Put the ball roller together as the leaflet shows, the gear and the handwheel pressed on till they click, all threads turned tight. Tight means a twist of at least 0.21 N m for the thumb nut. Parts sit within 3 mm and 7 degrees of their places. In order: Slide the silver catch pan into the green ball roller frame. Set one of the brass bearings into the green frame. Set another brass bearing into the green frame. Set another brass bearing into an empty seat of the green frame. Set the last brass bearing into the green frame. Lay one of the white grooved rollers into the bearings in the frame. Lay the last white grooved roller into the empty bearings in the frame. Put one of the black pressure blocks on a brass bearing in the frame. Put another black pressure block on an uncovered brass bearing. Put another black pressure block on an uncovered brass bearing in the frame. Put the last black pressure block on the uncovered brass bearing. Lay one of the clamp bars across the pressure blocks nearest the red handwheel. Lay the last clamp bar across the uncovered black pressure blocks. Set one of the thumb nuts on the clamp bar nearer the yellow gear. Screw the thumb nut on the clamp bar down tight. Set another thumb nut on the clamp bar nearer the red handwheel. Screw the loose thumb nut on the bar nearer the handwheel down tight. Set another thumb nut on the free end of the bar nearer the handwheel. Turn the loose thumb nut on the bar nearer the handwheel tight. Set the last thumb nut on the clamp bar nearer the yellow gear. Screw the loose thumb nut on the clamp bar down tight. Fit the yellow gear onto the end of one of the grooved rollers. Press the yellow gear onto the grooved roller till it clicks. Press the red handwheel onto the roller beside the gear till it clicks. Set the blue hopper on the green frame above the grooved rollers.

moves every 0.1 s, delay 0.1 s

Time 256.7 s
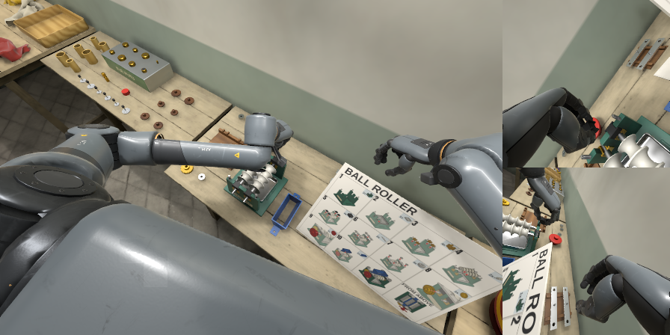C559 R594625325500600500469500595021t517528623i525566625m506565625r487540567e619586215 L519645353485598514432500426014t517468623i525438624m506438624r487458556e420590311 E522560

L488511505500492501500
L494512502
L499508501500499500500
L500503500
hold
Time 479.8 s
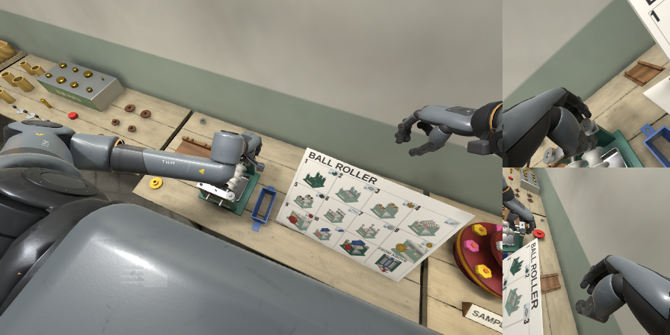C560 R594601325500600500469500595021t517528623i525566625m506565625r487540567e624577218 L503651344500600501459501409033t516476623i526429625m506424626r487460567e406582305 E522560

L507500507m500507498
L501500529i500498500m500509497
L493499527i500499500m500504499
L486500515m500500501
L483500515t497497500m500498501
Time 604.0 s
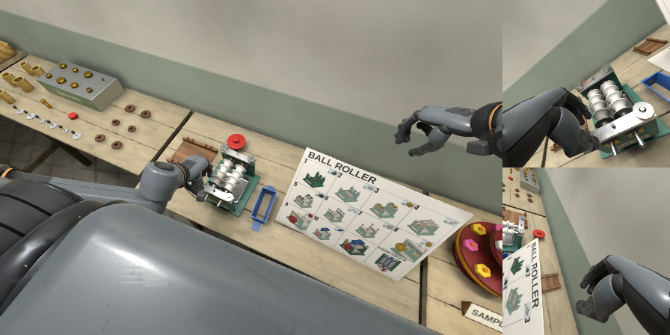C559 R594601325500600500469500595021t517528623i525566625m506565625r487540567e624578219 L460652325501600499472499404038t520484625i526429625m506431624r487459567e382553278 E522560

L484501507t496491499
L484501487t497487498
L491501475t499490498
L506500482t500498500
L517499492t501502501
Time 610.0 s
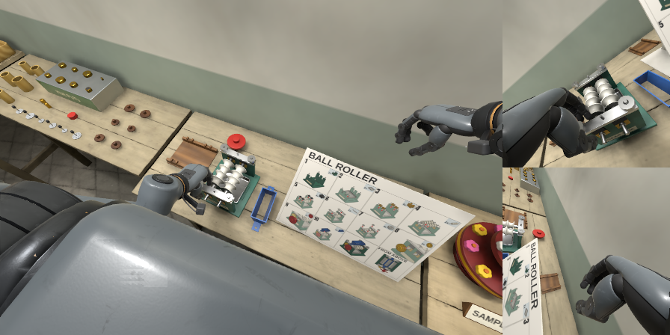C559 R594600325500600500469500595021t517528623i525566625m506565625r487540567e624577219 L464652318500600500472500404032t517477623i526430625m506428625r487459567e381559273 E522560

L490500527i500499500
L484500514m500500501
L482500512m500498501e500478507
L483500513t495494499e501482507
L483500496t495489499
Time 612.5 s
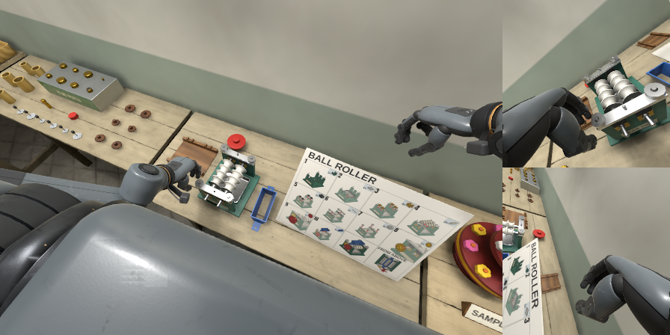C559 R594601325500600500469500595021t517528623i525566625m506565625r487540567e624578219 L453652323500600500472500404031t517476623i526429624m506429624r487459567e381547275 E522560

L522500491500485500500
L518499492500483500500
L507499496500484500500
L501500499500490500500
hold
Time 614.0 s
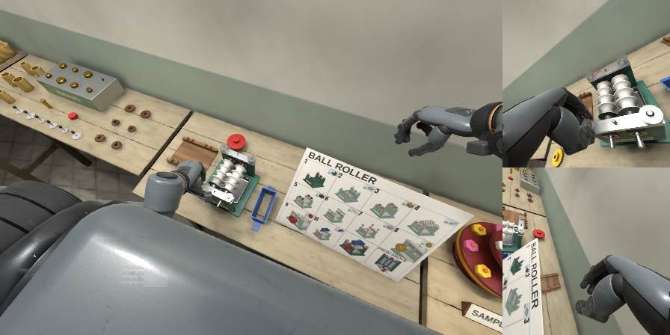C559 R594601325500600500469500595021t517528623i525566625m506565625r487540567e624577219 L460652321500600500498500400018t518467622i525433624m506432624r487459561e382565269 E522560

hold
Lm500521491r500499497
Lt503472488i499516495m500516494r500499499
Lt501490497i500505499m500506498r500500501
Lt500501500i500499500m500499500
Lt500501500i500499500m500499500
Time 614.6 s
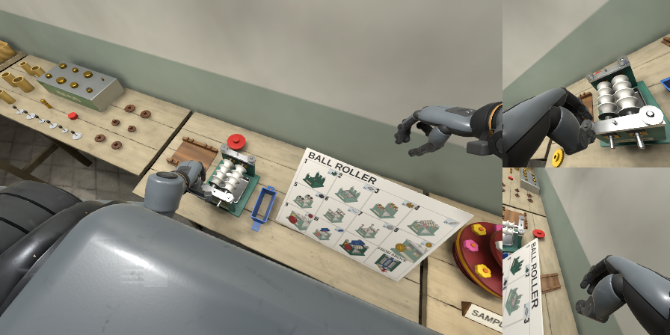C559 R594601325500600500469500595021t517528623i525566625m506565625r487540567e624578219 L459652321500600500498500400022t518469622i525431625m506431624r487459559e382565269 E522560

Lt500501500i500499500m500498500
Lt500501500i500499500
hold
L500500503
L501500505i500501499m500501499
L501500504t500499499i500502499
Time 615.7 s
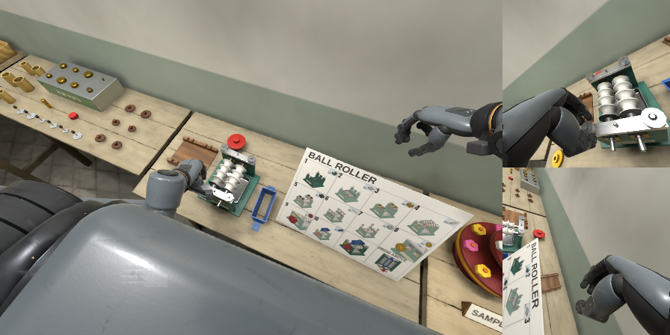C559 R594601325500600500469500595021t517528623i525566625m506565625r487540567e624578219 L460652322500600500498500400026t516476623i525434625m506433625r487460565e382566269 E522560

Li499506500m500505500
Li500505500m500505500
Li500505500m500505500
Lt501491499i500504499m500503499
Lt503474492i499512495m500511494r500499498
Lt505459482i498519491m500518490r500500497
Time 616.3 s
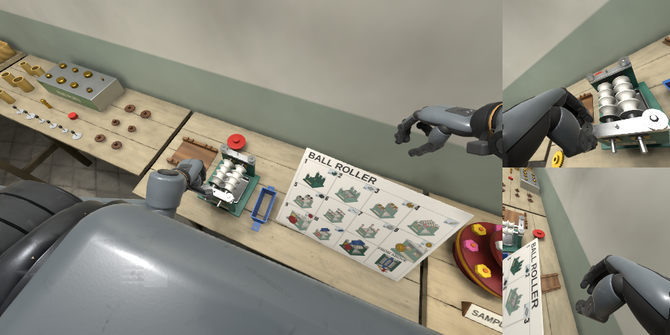C559 R594601325500600500469500595021t517528623i525566625m506565625r487540567e624577219 L460652322500600500498500400021t516475624i525439625m506437625r487460566e382566269 E522560

Lt506457479i498521490m500520489
Lt505458480i498522491m500522489r500500497
Lr500500497
hold
Lr500500497
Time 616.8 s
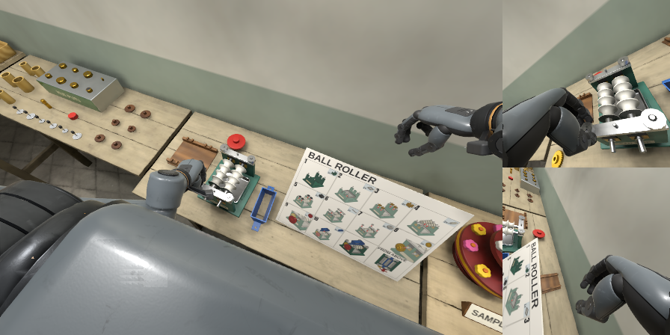C559 R594601325500600500469500595021t517528623i525566625m506565625r487540567e624577219 L460652322500600500498500400017t517472623i525440624m506437624r487460561e382566269 E522560

hold
L499500500500501500500
L499500500500506500500r500499498e499489506
L499500500500511501500
L499500500500514501500
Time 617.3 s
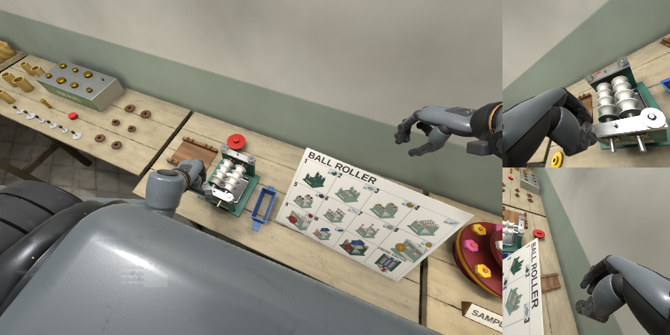C559 R594601325500600500469500595021t517528623i525566625m506565625r487540567e624577219 L460652322500600500490500401017t518472623i525440624m506437624r487459558e382562271 E522560

L499500500500514500500r500499499
L499500500500512500500
L499500500500510500500
L499500500500509500500
L499500500500508500500t501459479i498522490r500499499
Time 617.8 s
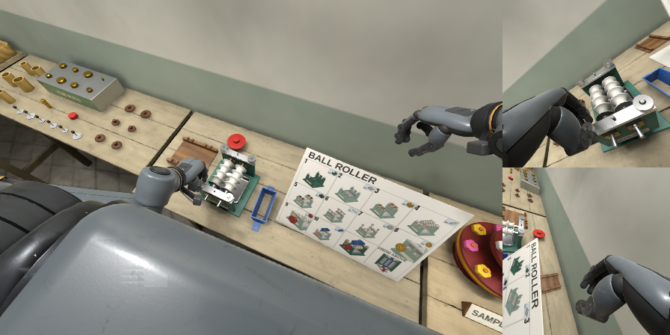C559 R594601325500600500469500595021t517528623i525566625m506565625r487540567e624577219 L460652322500600500471500404017t520472623i525439625m506438624r487458557e381555274 E522560

L500500500500506500500
L500500500500505500500
L500500500500504500500t499459480
L500500500500503500500
L500500500500504500500
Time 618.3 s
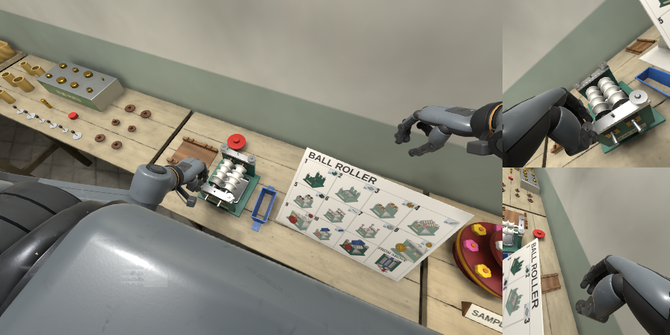C559 R594601325500600500469500595021t517528623i525566625m506565625r487540567e624577219 L460652322500600500463500407017t520472623i525439625m506438624r486457556e382552275 E522560

L500500500500504500500
L500500500500503500500
L501500500500503500500
L501500500500504500500t499459480m500520490
L501500500500504500500
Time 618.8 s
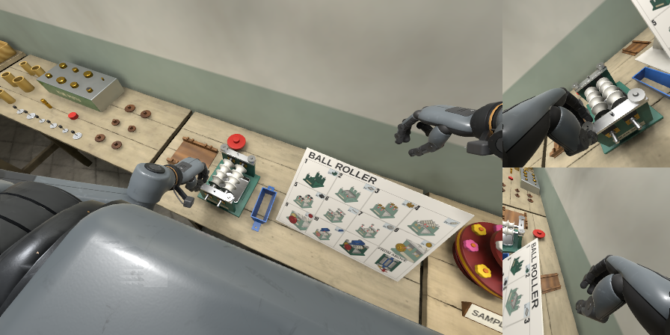C559 R594601325500600500469500595021t517528623i525566625m506565625r487540567e624577219 L460652322500600500458500409017t519472623i525438625m506438624r486457556e382551276 E522560

L501500500500504500500
L500500500500504500500
L500500500500504500500
hold
L501500500500503500500
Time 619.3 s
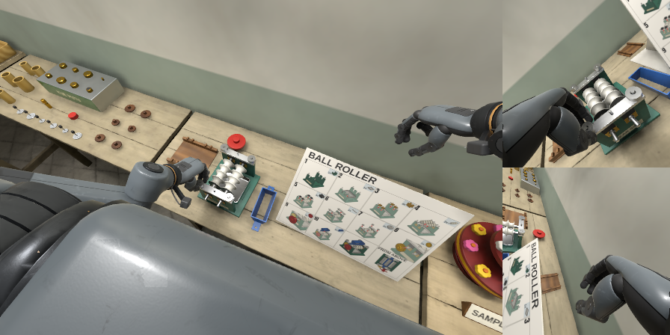C559 R594601325500600500469500595021t517528623i525566625m506565625r487540567e624577219 L460652322500600500454500411017t518472623i525438625m506438624r486457556e382549276 E522560

L501500500500504500500
L501500500500504500500
L501500500500504500500
L501500501500504500500
L501500501500504500500t499459480
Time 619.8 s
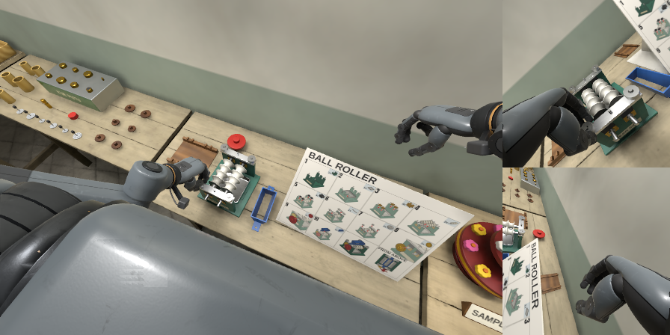C559 R594601325500600500469500595021t517528623i525566625m506565625r487540567e624577219 L460652322500600500449500414017t518472623i525439625m506438624r486457556e382548277 E522560

L501500500500504500500
L501500500500504501500
L500500501499504501500
L500500501499504500500
L500500501500506500500
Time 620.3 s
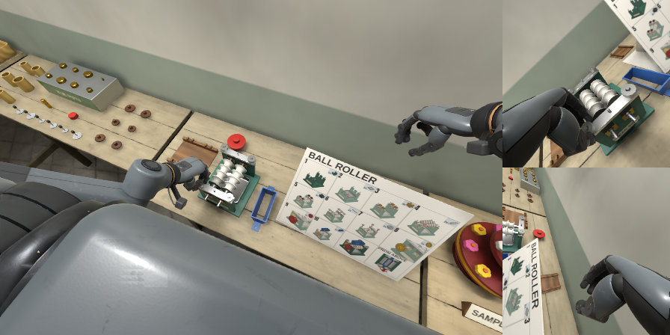C559 R594601325500600500469500595021t517528623i525566625m506565625r487540567e624577219 L460652322500600499445499416018t515472623i525439625m506438624r486457556e382547277 E522560

L500500500500508500500
L501500501500509500500
L501500501500509500500
L500500501500509500500
L500500500500497500500
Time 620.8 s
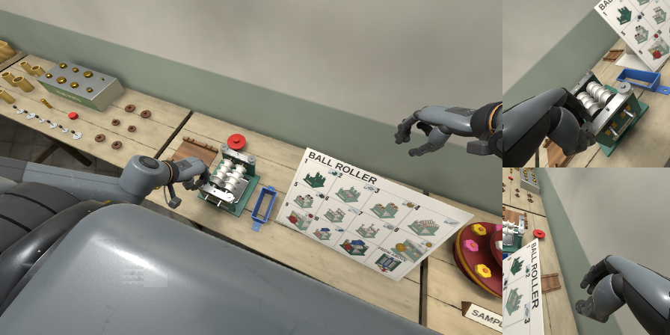C559 R594601325500600500469500595021t517528623i525566625m506565625r487540567e624578219 L460652322500600500435500424018t515472623i525439625m506438624r486457556e383545278 E522560

hold
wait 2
Lt505459480m500521489
Lt501478493i499512496m500511495
Lt499500500i500501500m500501500
Lt500501500i500499500m500499500
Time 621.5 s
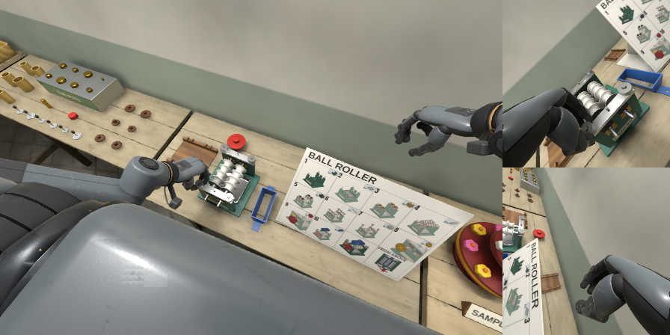C559 R594601325500600500469500595021t517528623i525566625m506565625r487540567e624577219 L460652322500600500439500421020t514474623i525438625m506437625r486457556e382546278 E522560

Lt500501500i500498500m500498500
Lt500500499i500498500m500498500
L500500500t500501500i500497500m500497500
Lt501505500i501492500m500493500r500501504
Lt502504500r500503506
Lt502502500i500496500m500496500r500502507
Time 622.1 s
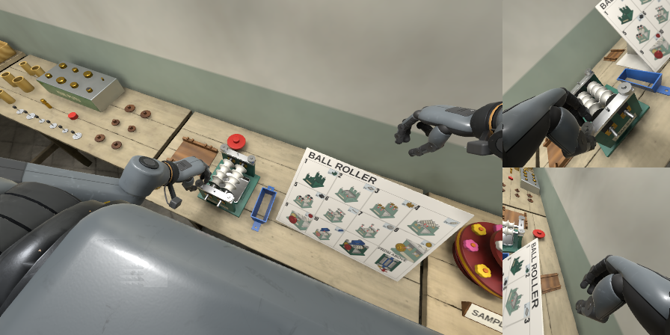C559 R594601325500600500469500595021t517528623i525566625m506565625r487540567e624577219 L460652322500600500438500421032t515479623i526430625m506430625r487458559e382545278 E522560

Lt502499501r500501506
L500500500500496500500m500501500r500500504
L500499501500490500500t501498500r500500503
L500499501500486500500
L500500500500484500500
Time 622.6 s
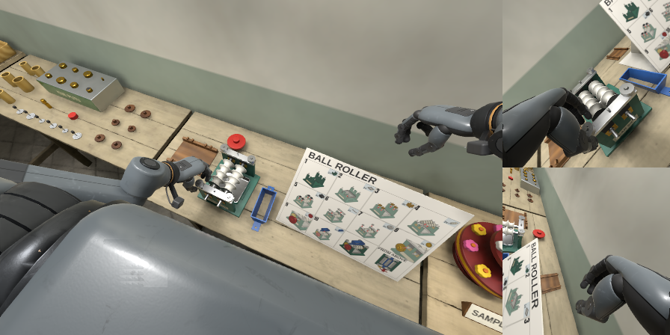C559 R594601325500600500469500595021t517528623i525566625m506565625r487540567e624577219 L460652322500600500446500416032t517478624i526430625m506429625r487460566e382548277 E522560

L500500500500484500500
L500499500500484500500
L500500500500487500500
hold
hold
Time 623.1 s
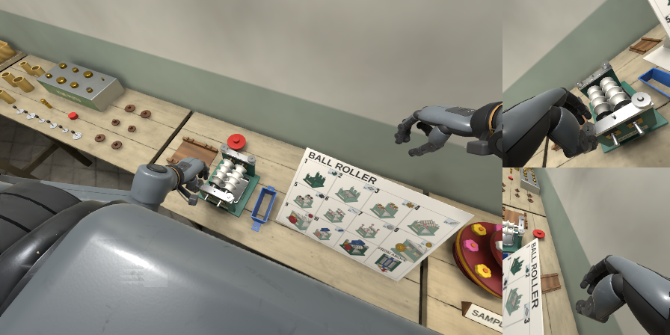C559 R594601325500600500469500595021t517528623i525566625m506565625r487540567e624577219 L460652322500600500471500404031t517477623i526430625m506430625r487460566e381555273 E522560

hold
Lt500499500i500502500m500501500
Lt500493499i500505499m500504499r500500499
Lt500496500i499506500m500505500r500500501
Lt500501500i499505500m500505500
Li500504500m500505500r500500501
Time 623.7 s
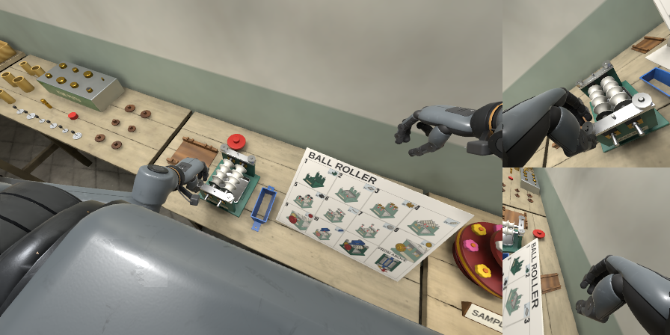C559 R594601325500600500469500595021t517528623i525566625m506565625r487540567e624577219 L460652322500600500470500404024t517475623i525435625m506434625r487460567e381555273 E522560

Li499506500m500505500
Lm500503500
Lt501491498i500504498m500504498r500500499
Lt502473492i499511495m500511494r500500497
Lt504460484i499518492m500517491
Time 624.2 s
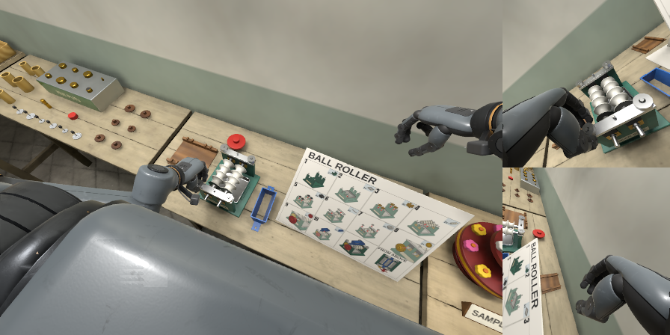C559 R594601325500600500469500595021t517528623i525566625m506565625r487540567e624577219 L460652322500600500470500405019t517474623i525439624m506438624r487459565e381555273 E522560

L500500500t503469489i499515494m500514493r500500497
Li499516494m500515493r500500497
Lr500500497
Lr500500497
hold
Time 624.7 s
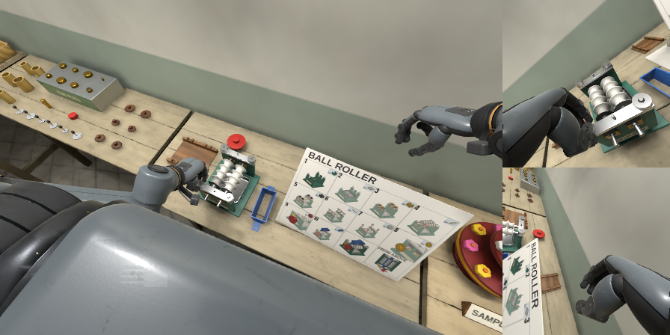C559 R594601325500600500469500595021t517528623i525566625m506565625r487540567e624577219 L460652322500600499470500404019t517473623i525439624m506438624r487459561e381555273 E522560

L500500500500503500500r500500497
L500500500500508500500
L499500500500512500500e502485509
L499500500500514500500t503468487m500516492r500499498
L499500500500513500500t503464485i499518493m500518492
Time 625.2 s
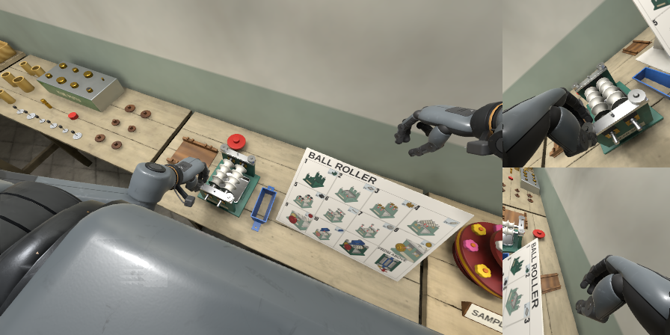C559 R594601325500600500469500595021t517528623i525566625m506565625r487540567e624578219 L460652322500600499456500410018t519473623i525440624m506438624r487459558e382550276 E522560

L500500500500510500500t502460482i498520492m500519491r500499499
L500500501500509500500t502459481i498521491m500520490r500499499
L499500501500509500500m500521489r500499499
L499500501500509500500t501460480
L499501501500508501500
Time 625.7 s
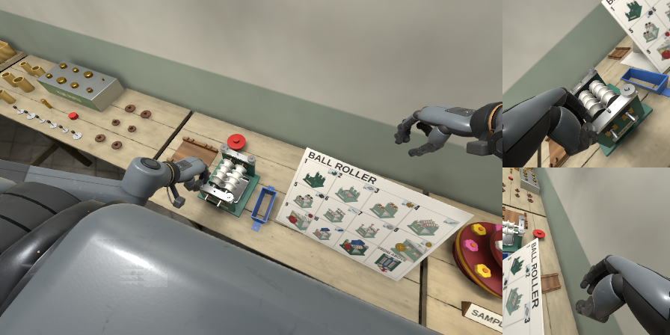C559 R594601325500600500469500595021t517528623i525566625m506565625r487540567e624578219 L460652322500600499441500419016t521472623i525440624m506438624r486458556e382546278 E522560

L499501501500507500500
L499500501500506500500
L499500501500504500500t498460481
L500501501500503500500
L500500501500504500500
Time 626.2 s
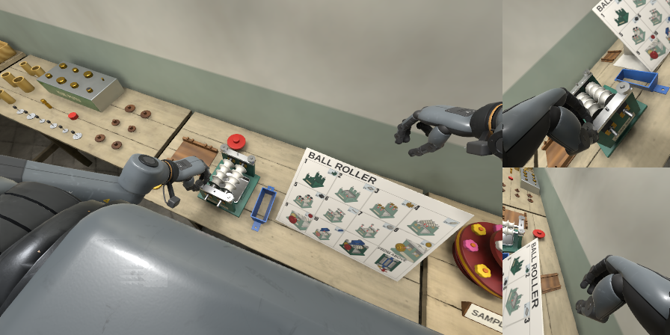C559 R594601325500600500469500595021t517528623i525566625m506565625r487540567e624578219 L460652322500600499435500424016t522472623i525440624m506439624r486457556e382545279 E522560

L499500501500504500500t496460480
L499501501500504500500
L500500500500499500500
hold
Lt495461480
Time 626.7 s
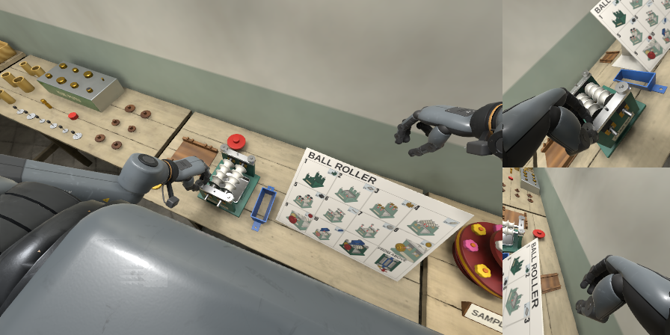C559 R594601325500600500469500595021t517528623i525566625m506565625r487540567e624578219 L460652322500600499434500425016t522471623i525440624m506438624r486457556e382545278 E522560

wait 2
Lt497473490i499514495m500514494
L500501501t499493499i500503499m500504499
Lt500501500i500499500m500499500
Lt500501500i500498500
Lt499501499i500498500m500498500
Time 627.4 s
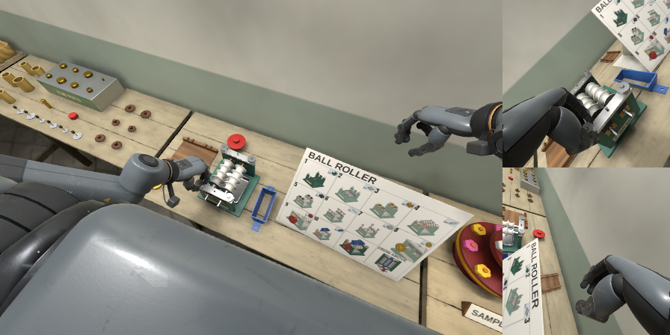C559 R594601325500600500469500595021t517528623i525566625m506565625r487540567e624578219 L460652322500600499434500425021t522474623i525438624m506437624r486457556e383545279 E522560

L500501500500501500500t499501500i500498500m500498500
Lt498505500i501493500m500493500r500501503
Lt496504500i501493500m500492500r500502506
L499497500t495503500m500495500r500503507
L499492500t496500500i500497500r500501506
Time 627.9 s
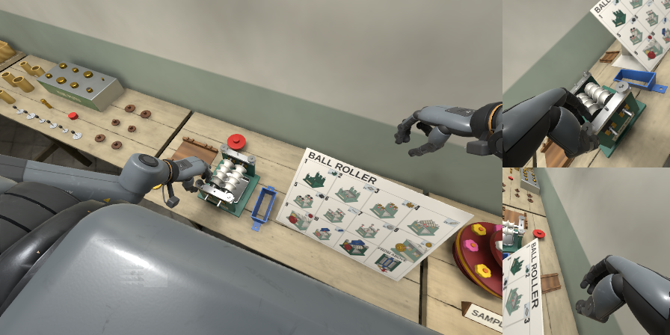C559 R594601325500600500469500595021t517528623i525566625m506565625r487540567e624578219 L460652322500600499433500426033t519479623i526431624m506429624r487460561e383544279 E522560

L497489501r500500505
L492492502
L485499504500499500500i500499500m500499500
L475507508500497500500
L466512511500496500500t500501500i500498500m500498500
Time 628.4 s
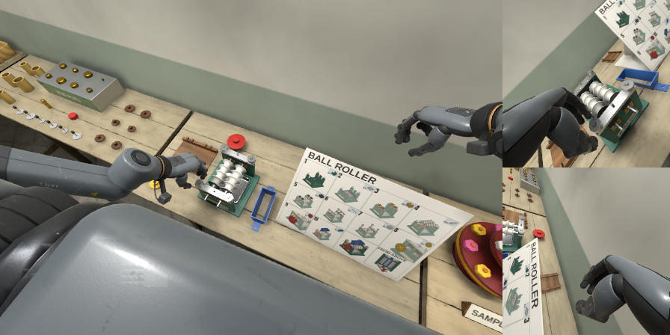C559 R594601325500600500469500595021t517528623i525566625m506565625r487540567e624578219 L451651325500600499435499424033t517478623i526429624m506428625r487460566e383538277 E522560

L460515513500495500500m500499500
L457517514500495500500t500502500i500498500m500498500
L457517514500496500500m500499500
L457517514501496500500t500502500i500498500m500498500
L457517514501495500500
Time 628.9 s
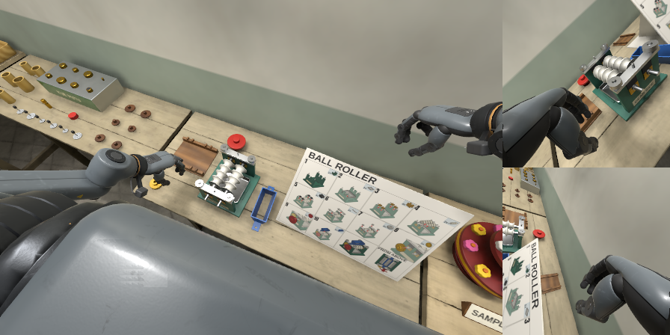C559 R594601325500600500469500595021t517528623i525566625m506565625r487540567e624578219 L430659331500600500441500419037t517480623i526426624m506426625r487460566e379550261 E522560

L459516514500495500500t500502500i500498500m500498500
L460516513500495501500m500499500
L465515512500496501500m500499500
L474513509500497500500
L483511505500498500500
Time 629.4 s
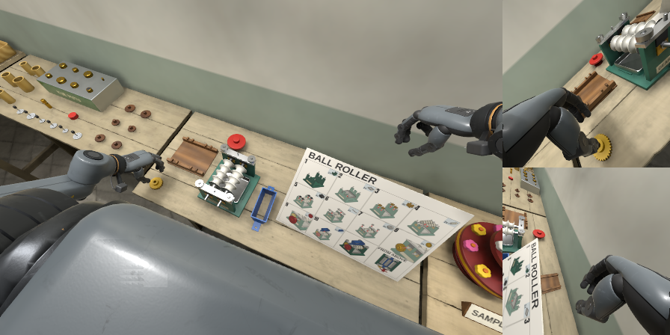C559 R594601325500600500469500595021t517528623i525566625m506565625r487540567e624578219 L409668337501600499448500414041t516482623i526424625m506424625r487460566e380561255 E522560

L491512502
L497510501
L500505501
hold
L500500500
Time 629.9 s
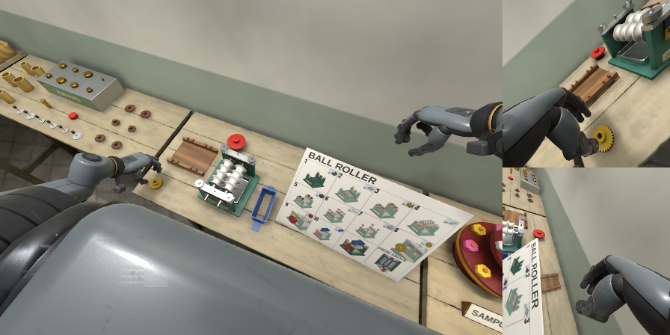C559 R594601325500600500469500595021t517528623i525566625m506565625r487540567e624578219 L407672338500600500449500414041t517482623i526424625m506424625r487460566e381565255 E522560

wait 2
L500507497501499501500t500497500i500503500m500504500
L500514494501498501500t501492499m500504499
L500515496t500498500i500501500m500502500
L500513499500499500500t500497500i500502500m500502500
L501508499t501483496i499509498m500509497r500500498
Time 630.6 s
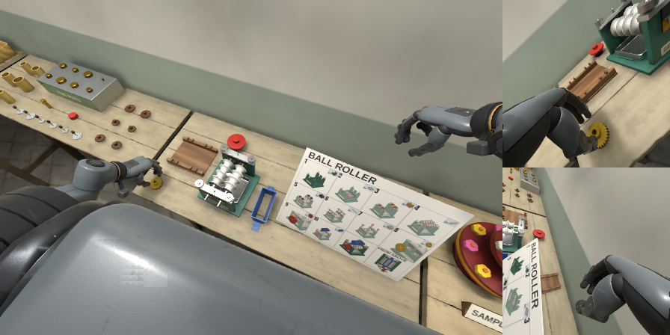C559 R594601325500600500469500595021t517528623i525566625m506565625r487540567e624578219 L407677336499600500450500413034t517477623i526427624m506427624r487460566e382571254 E522560

L500502500t500500501i500502500m500502500r500500501
Lt500496500i500503500m500503500r500500501
Lt499508502i500497501m500497502
hold
L500502500
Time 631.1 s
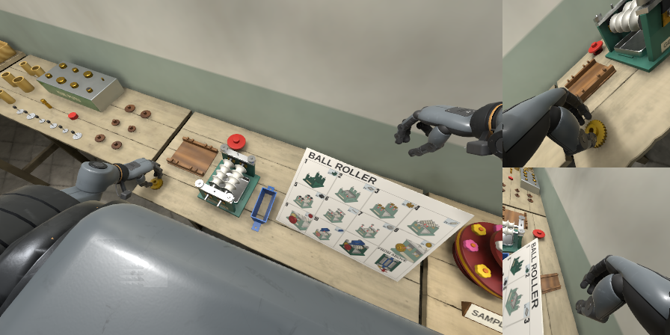C559 R594601325500600500469500595021t517528623i525566625m506565625r487540567e624578219 L407678336499600500451500413026t517473623i526431624m506431624r487460567e383571254 E522560

L500504500t500502500
L500504500e503508497
L500504500e503508496
L500503500e501503500
L501502500
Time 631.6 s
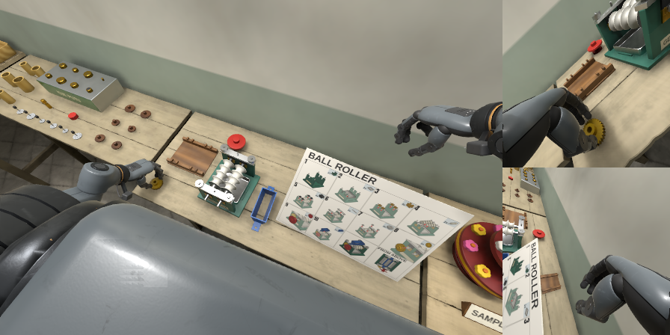C559 R594601325500600500469500595021t517528623i525566625m506565625r487540567e624578219 L407681336499600500451500413030t516476623i526430624m506430625r487460567e384574253 E522560

L500502501
L500503500
L500503500
L499503500
L499503500
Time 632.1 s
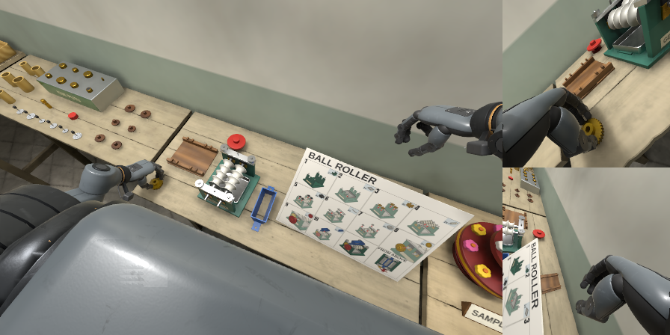C559 R594601325500600500469500595021t517528623i525566625m506565625r487540567e624578219 L408682336500600500451500413030t517477623i526430624m506430624r487460567e384575253 E522560

L500500500m500499500
hold
hold
hold
hold
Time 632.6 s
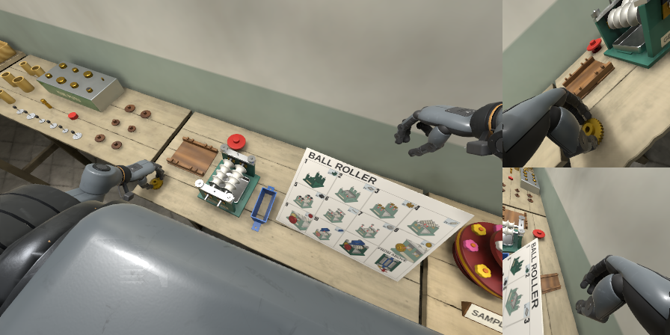C559 R594601325500600500469500595021t517528623i525566625m506565625r487540567e624578219 L408682336499600500451500413031t517477623i526430624m506430624r487460567e384575253 E522560

hold
L499500499
Lt500498500i500502500m500502500
L500500500t500495500i500504500m500504500
Li500504500m500504500
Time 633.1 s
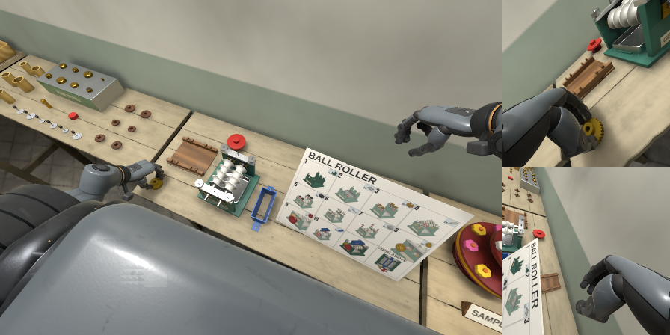C559 R594601325500600500469500595021t517528623i525566625m506565625r487540567e624578219 L407682336499600500451500413029t517476623i526430624m506430624r487460567e384575253 E522560

Lt500501500i500499500m500504500
Li500499500m500504500
Lm500504500
Lm500504500
Lm500505500
